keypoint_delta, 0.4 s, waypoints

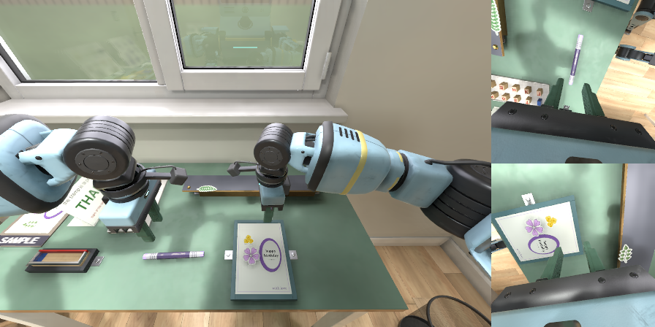R 56 412 296, 0 100 0, -4 0 100, 40. L -200 356 214, 0 100 1, 1 1 -100, 36. Base. Camera 499, 0 64 77, 100 0 0

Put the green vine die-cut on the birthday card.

R547489600498501500506500500 L500500500 B500500500
